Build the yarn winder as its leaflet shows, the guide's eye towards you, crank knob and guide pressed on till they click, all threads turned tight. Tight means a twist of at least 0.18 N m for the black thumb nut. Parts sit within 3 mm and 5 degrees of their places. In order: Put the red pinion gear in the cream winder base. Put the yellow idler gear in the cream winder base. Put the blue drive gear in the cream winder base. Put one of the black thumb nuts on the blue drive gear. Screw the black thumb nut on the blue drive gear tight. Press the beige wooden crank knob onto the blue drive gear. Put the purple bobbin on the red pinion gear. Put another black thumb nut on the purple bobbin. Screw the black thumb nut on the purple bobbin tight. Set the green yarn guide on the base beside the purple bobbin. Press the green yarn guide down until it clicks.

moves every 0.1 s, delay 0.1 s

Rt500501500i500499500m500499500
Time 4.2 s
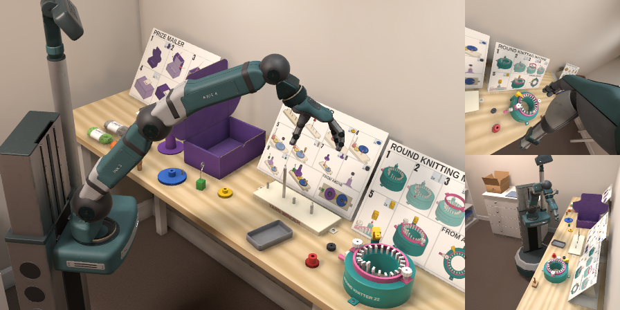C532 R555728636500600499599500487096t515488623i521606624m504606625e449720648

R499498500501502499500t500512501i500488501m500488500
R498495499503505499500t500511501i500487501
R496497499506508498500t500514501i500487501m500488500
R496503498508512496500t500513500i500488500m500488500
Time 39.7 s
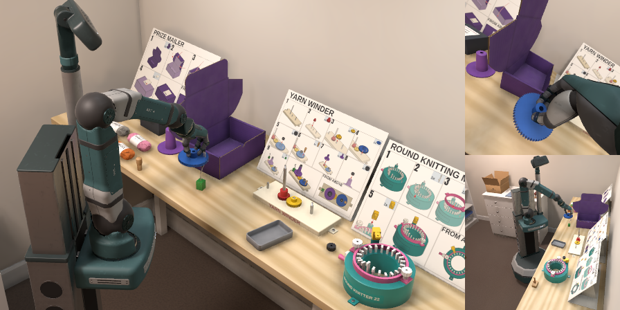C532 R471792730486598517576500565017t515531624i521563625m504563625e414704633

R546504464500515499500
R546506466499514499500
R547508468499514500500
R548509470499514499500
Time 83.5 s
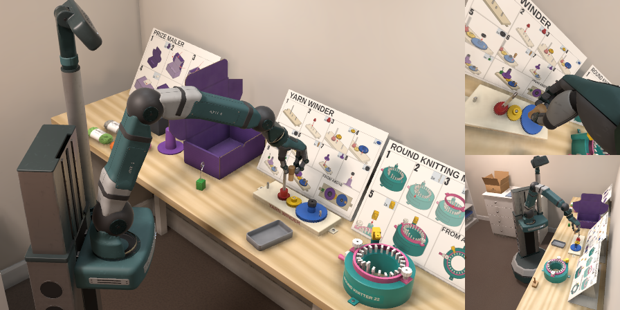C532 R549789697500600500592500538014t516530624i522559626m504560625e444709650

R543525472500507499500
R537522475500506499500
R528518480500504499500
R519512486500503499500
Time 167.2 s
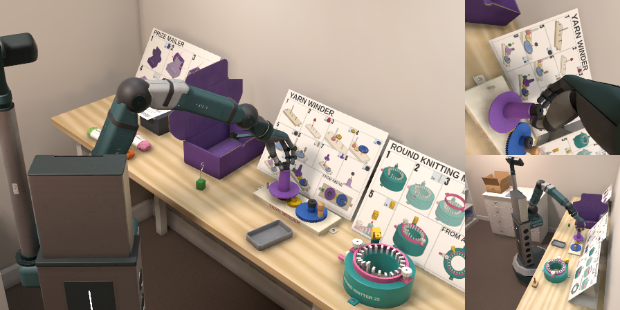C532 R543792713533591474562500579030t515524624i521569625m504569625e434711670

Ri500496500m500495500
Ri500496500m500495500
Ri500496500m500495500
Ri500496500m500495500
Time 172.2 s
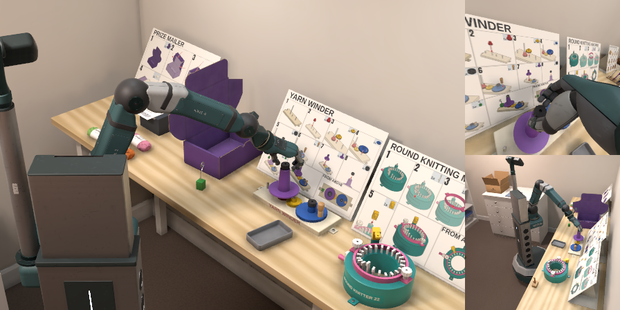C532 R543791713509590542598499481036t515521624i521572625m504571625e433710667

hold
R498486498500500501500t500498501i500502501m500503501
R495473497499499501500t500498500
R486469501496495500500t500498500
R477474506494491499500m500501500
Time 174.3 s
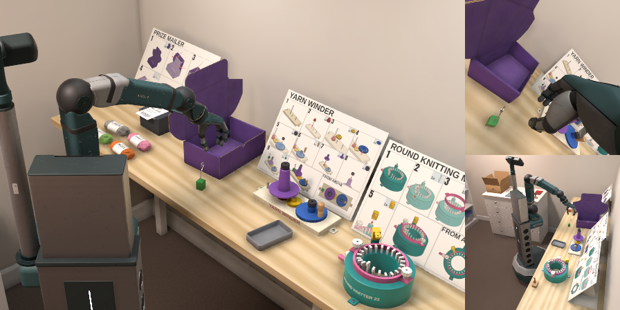C532 R483783728506600498572497570039t515520624i521574626m504574625e397704653

R479525509496489499500
R487526505498494499500
R493519503
R497510502500499500500
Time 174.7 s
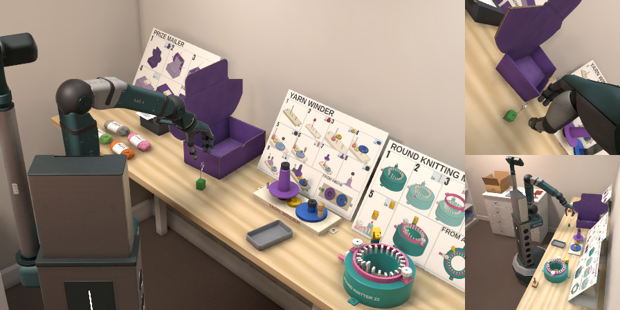C532 R475792731510599493559500580039t515520624i521574626m504574625e398704653

R499504501
hold
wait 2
R500500500
R503504499500501500500
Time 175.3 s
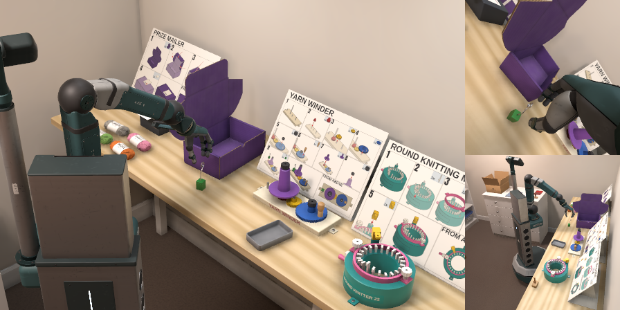C532 R474796731510599493558500581039t515520624i521574626m504574625e399704654

R509511496500503500500
R513518495500504500500
R511523496500503500500
R507526497500502500500
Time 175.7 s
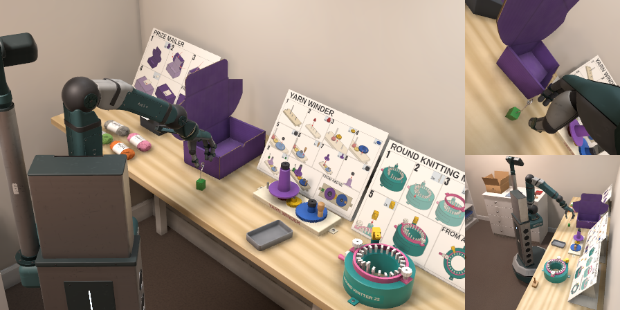C532 R477801730510599493561500579039t515520624i521574626m504574625e402704656

R502527498
R498527501
R494526504500498500500
R491522507500497500500
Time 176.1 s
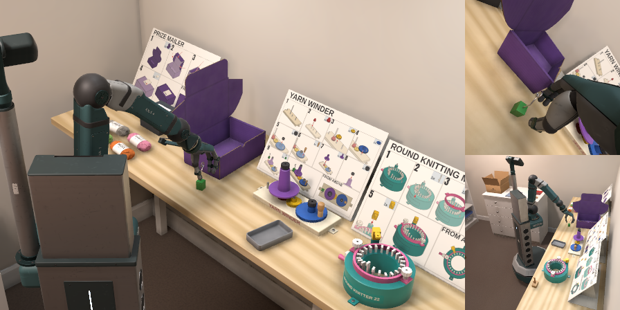C532 R478813729509599493562500578039t515520624i521574626m504574625e408704662

R490517507500497500500
R491512506500497500500
R495508504
R498505502
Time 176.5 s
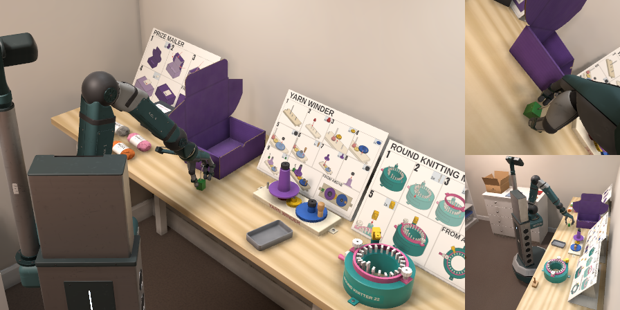C532 R474820732509599493559500581039t515520624i521574626m504574625e412705667

hold
hold
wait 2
Rt500505500i500493500m500495500
hold
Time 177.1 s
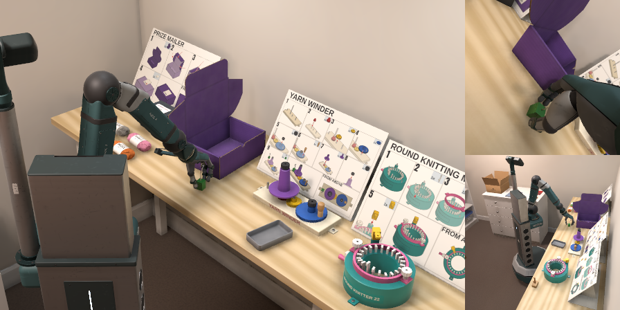C532 R474822733509599493558500581039t515520624i521574626m504574625e413705667

Ri500493500m500495500
Rt500504500i500493499m500495499
Ri500493500m500495500
Rt500503500i500494500m500495500
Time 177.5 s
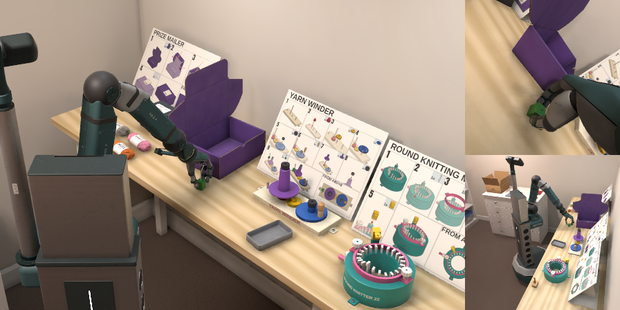C532 R474822733509599493558500581028t515525624i521566626m504569625e413705667

Rt500501500i500499500m500496500
Rt500499500m500495500
Rt500501500i500497499m500499500
Rt500508498i500493498m500499499
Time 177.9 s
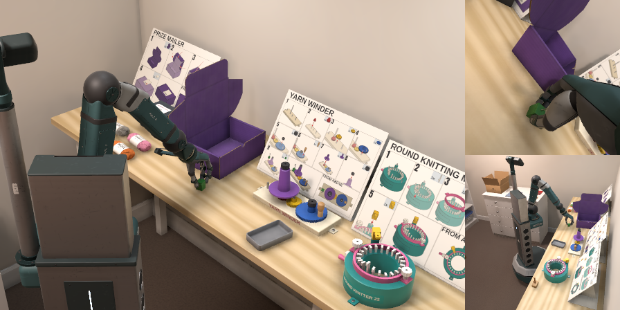C532 R474822733509599493558500581023t515525625i521562626m504564626e413705667

Rt501515496i500489497m500498498
Rt501518495i500489496m500496498
R500499500
R500493499i499489496
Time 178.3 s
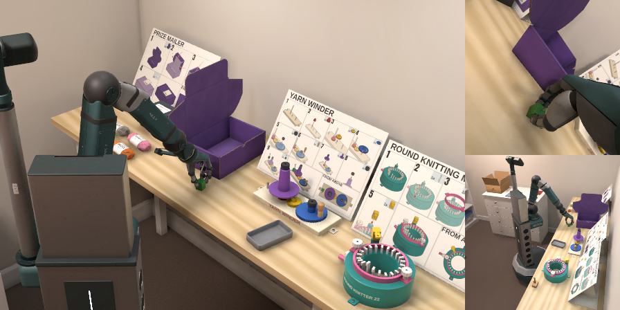C532 R474822733509599493558500581020t515527624i521560625m504563625e413705667

R502486496500501500500
R510477489500504500500
R519471484500507500500
R532472486500508500500
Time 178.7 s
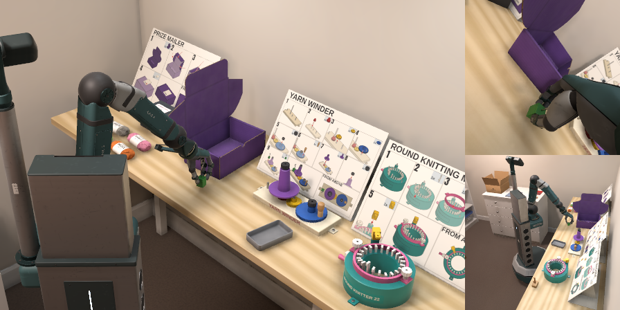C532 R475818731509599493559500580020t515527624i521560625m504563625e409704663

R543478489500509500500
R551487493500509500500
R554493495500508499500
R555498497500507499500
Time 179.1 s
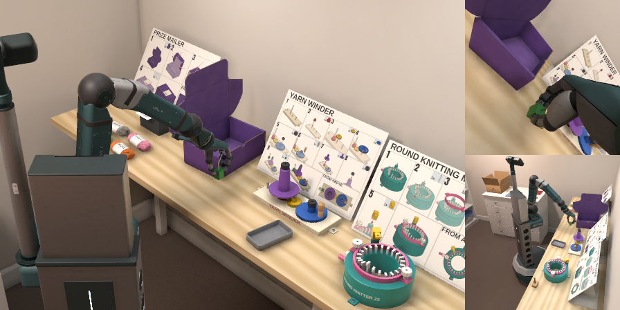C532 R492806726508599492571500571020t515527624i521560625m504563625e412704664

R555501498500507500500t503515496
R554504498500506500500
R552504499500505499500
R542504499500504499500
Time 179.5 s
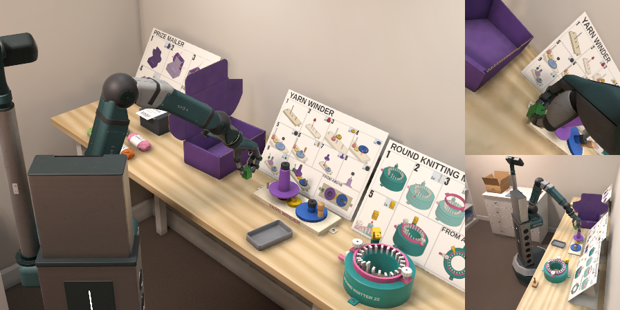C532 R513806726507599491577501564020t515527624i521560625m504563625e427708671

R529504499
R517503499500501499500
R509502500
hold
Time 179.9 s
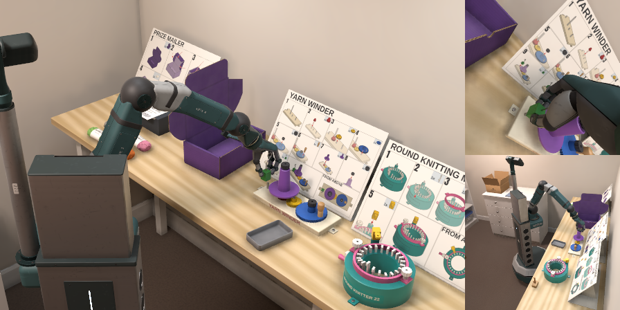C532 R529808726506599490580501560020t516527624i521560625m504563625e436713675

hold
hold
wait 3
R500501500
R501503500
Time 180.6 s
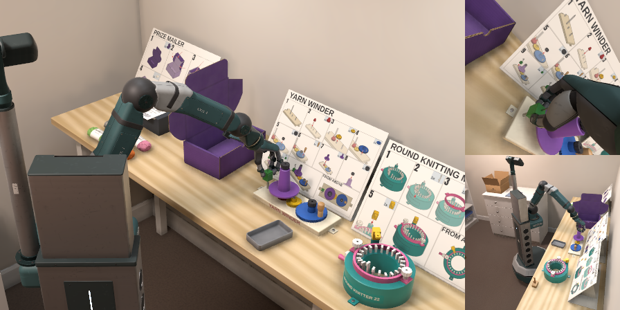C532 R530808726507599490580500560020t516527624i521560625m504563625e437713675

R501504501
R500505501
R500505501
R500504500
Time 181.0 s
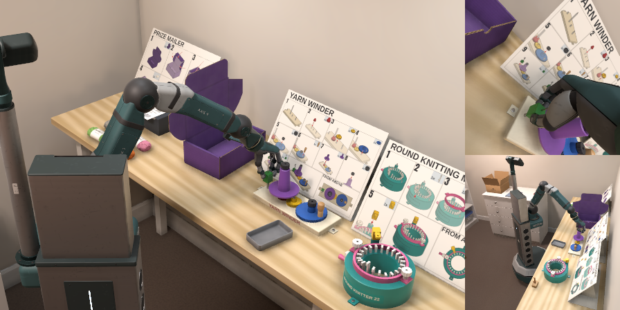C532 R530810726507599490580500560020t516527624i521560625m504563625e438714675

R500504500
R500504500
R500504500
R500505500
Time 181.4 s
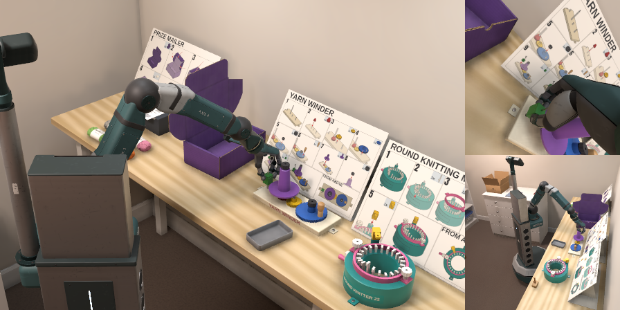C532 R530811726507599490580500560020t516527624i521560625m504563625e439714676

R500505500
R500505500
R500505500
R500505500
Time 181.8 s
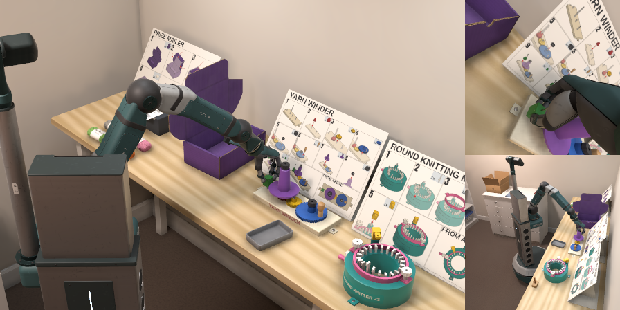C532 R530814726507599490580500560020t516527624i521560625m504563625e439715676

R500504500
R499504500
R499504500
R500502500
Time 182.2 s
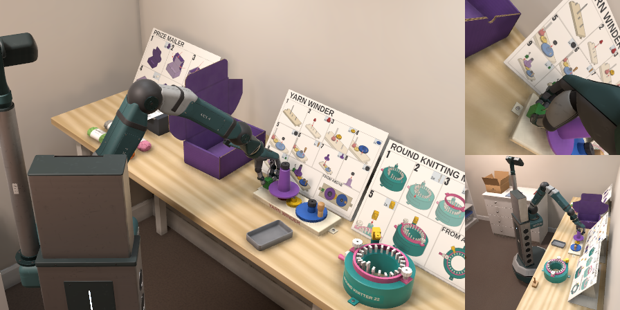C532 R530816726507599490580500560020t516527624i521560625m504563625e440715677

hold
hold
Rt500508498i500494498m500498499
Rt499500500i500499500m500499500
Rt500498500i500502500m500502500
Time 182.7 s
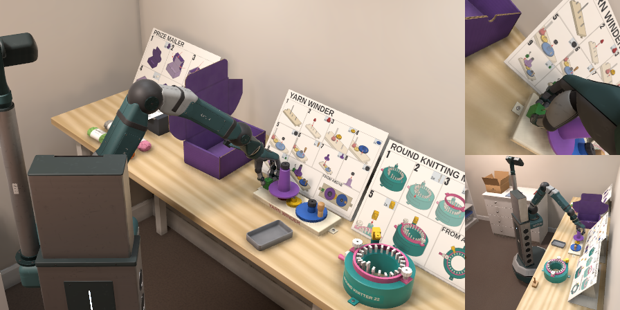C532 R530816726507599490580500560020t515527624i521560625m504563625e440715677

Rt500496500i500504500m500504500
Rt500490500i500515500m500512500
Rt500490500i500516500m500512500
Rt500495500i500511500
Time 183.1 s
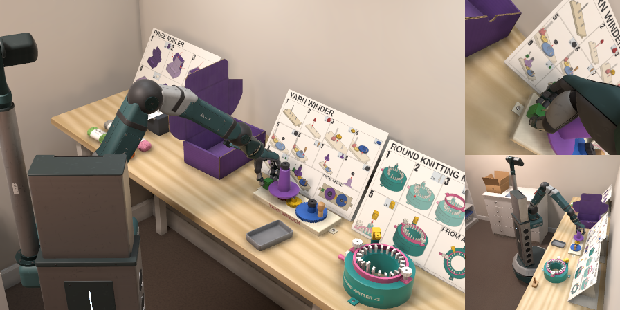C532 R530816726507599490580500560035t515520624i521569626m504570625e440715677

R500500499m500503500
hold
hold
R500493501
R501480503
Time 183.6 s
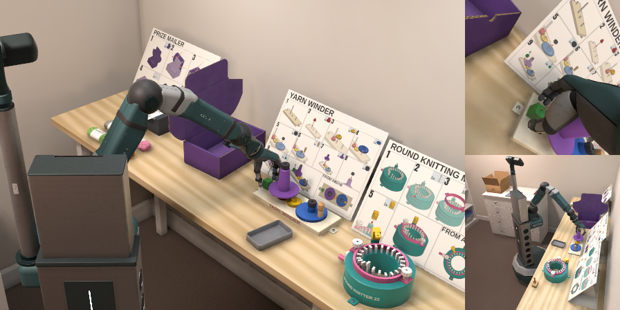C532 R530816726507599490580500560044t515517624i521577626m504576625e440715677

R501466506
R501456509500499500500
R501457509500499500500
R502466506501500500500
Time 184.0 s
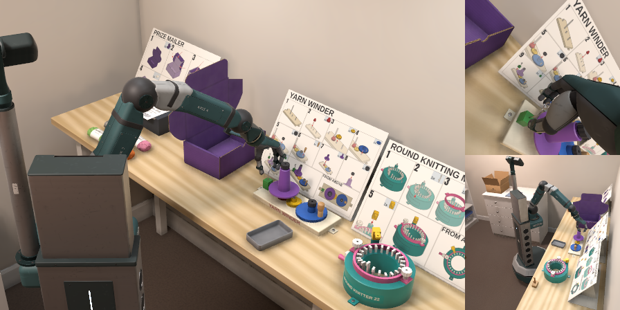C532 R531803729507599491580500561044t515517624i521577625m504576625e436713675

R506478506502503501500
R511492508505507503500
R513503510506510504500
R513508510506509504500
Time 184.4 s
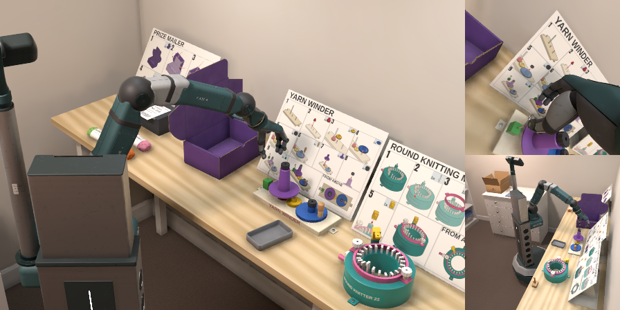C532 R533793732505600494582500557044t515517624i521577625m504576625e436713675

R509513507504506502500
R505519503502503501500
R505516499501502500500
R511508495500502500500
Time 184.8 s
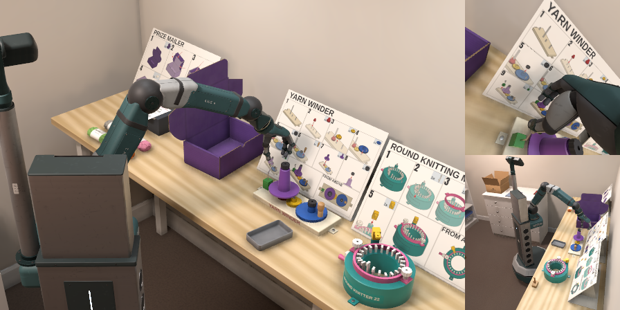C532 R537797735500600500587500549044t515517624i521577625m504576625e441716678

R514502491500503500500
R512500487500503499500
R507500483500503499500
R502499481500503500500
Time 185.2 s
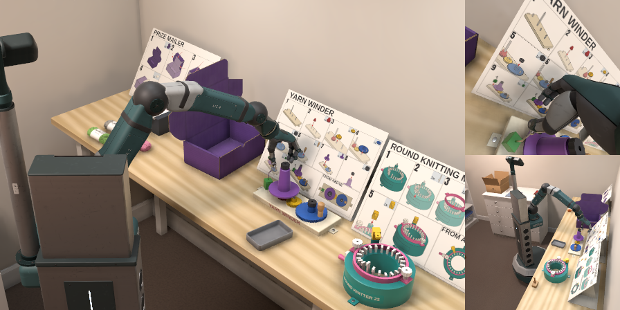C532 R542801732500600500589500545044t515517624i521577625m504576625e444717678

R497500482500503500500
R491500484
R486499487
R485500493
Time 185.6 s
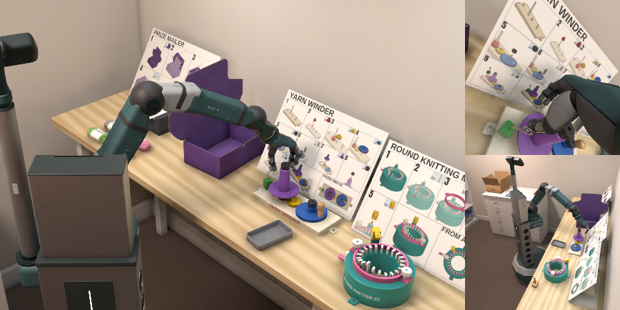C532 R541800724501600501591499541044t515517624i521577625m504576625e441715675

R488500498
R492500500
R495500500
hold
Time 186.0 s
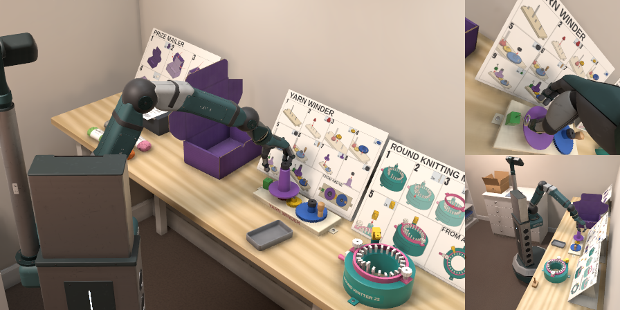C532 R536800723501600501591499541044t515517624i521577625m504576625e437713673

hold
hold
hold
hold
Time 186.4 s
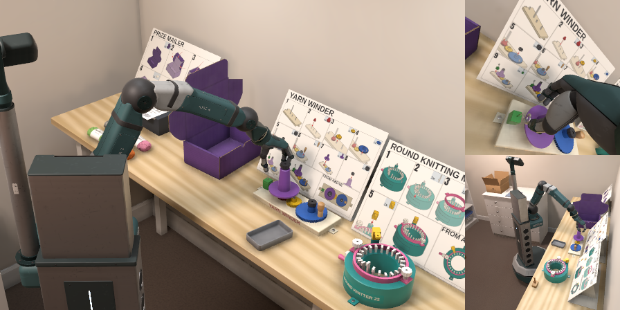C532 R535800722500600501591499541044t515517624i521577625m504576625e437713673

hold
hold
R499500501500499500500
hold
R500499500500500500500
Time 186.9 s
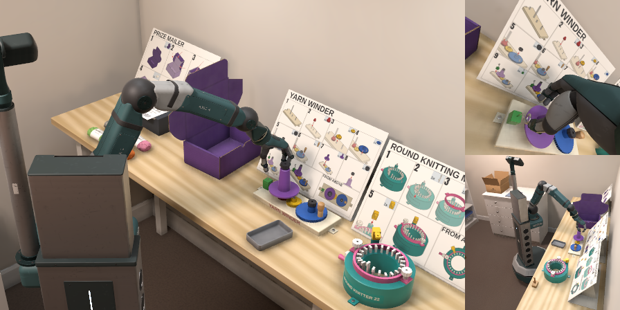C532 R535800723500600500591499542044t515517624i521577626m504576625e437713673

R502494499
R501489498
R491487499
R481487502500498500500
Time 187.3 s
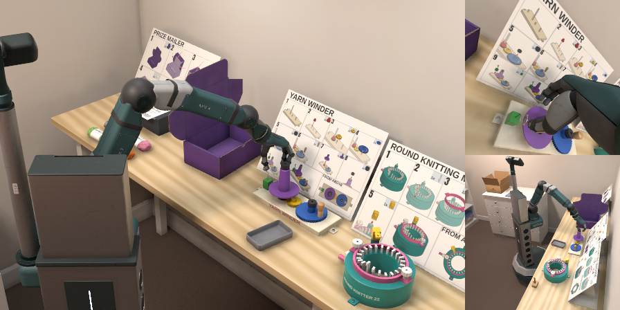C532 R535799723500600500591499542044t515517624i521577626m504576625e436712672

R478493503500497500500
R480499503
R486501503500499501500
R492501502500499500500
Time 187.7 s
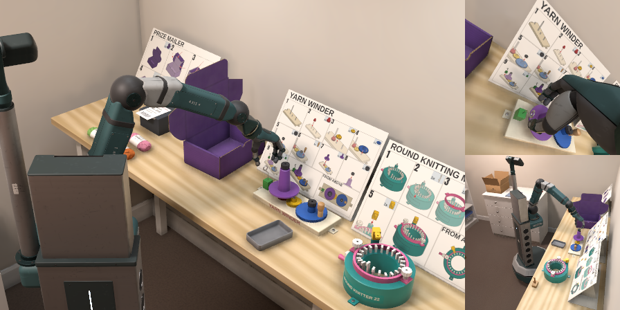C532 R528795723501600500590499544044t515517624i521577625m504576625e429709670

hold
hold
hold
R498512500
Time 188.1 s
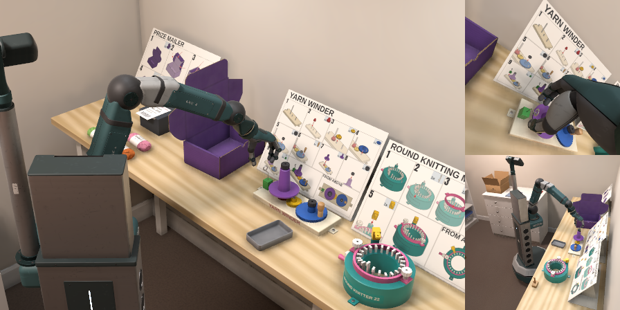C532 R525795724501600501589499545044t515517624i521577625m504576625e428709670

R497524501499499501500
R498532501
R499533501
R499526500
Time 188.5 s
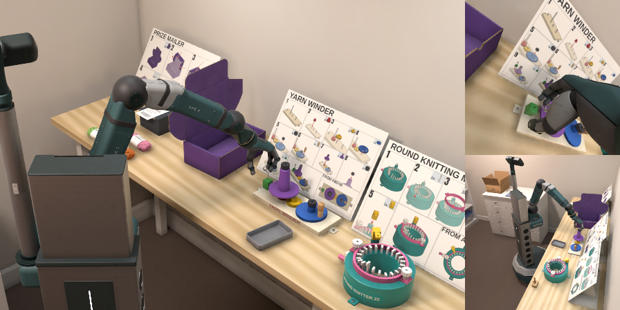C532 R524806724500600500589501546044t515517624i521577625m504576625e431710672

R500516500
R500510500
R500507500
R499506500
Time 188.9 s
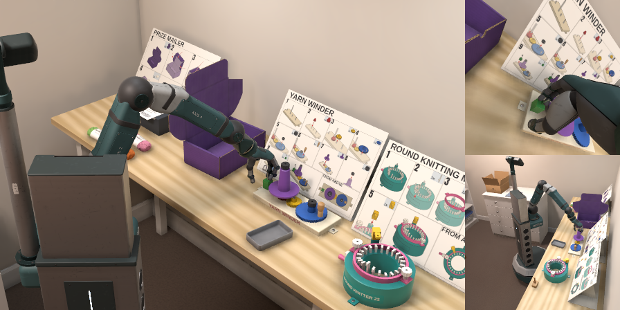C532 R524812724500600500589500546044t515517624i521577625m504576625e434712673

R499508500i500499500
R499509500m500501501
R498510499
Rm500501502
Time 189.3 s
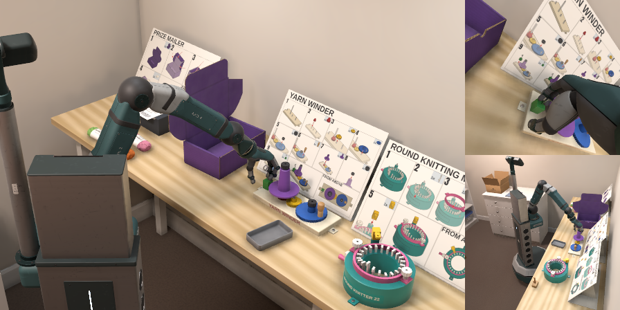C532 R524813724501600501589498546044t515517624i521576625m504576624e435712674

R498510500
Ri499499500
R498509500m500502502
R498501499
R498490499
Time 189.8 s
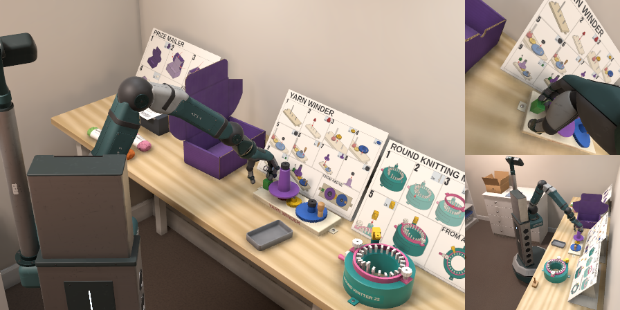C532 R524813724502600501589498546044t515517624i521576625m504576625e435712673

R499474500
R500462501i501500500
R500466501
R500477501m500499499
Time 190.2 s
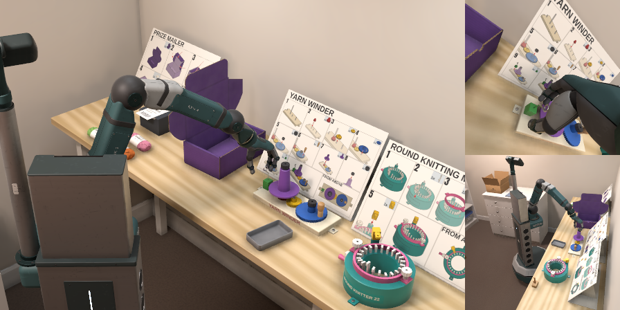C532 R524801724500600500589500546045t515517624i521576625m504578627e430710671

R500486500
R500492499m500499499
hold
hold
